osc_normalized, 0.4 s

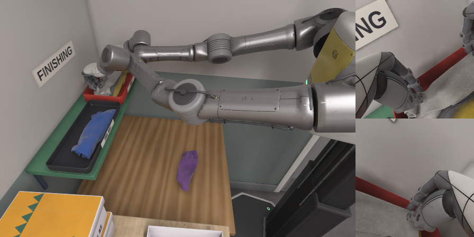R 970 -124 387, 36 4 -93, 93 2 36, 0, tips 18 46 133, 24 62 136, 6 61 135, -11 56 131. L 923 35 390, 18 -19 -96, -98 -6 -18, 0, tips 18 -45 134, 24 -60 136, 7 -60 135, -11 -54 132. Base. Camera 363 647 885, 22 -71 -66, -94 -33 4

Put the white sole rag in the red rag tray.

[0.009, 0.004, -0.009, 0.013, -0.046, 0.007, 1.00, 0.000, 0.000, 0.000, 0.000, 0.000, 0.000, 0.000, 0.000, 0.000, 0.000, 0.000, 0.000, 0.010, 0.000, -0.010, 0.002, -0.028, 0.000, 1.00, 0.000, 0.000, 0.000, 0.000, 0.000, 0.000, 0.000, 0.000, 0.000, 0.000, 0.000, 0.000, 0.000, 0.000, 0.000]
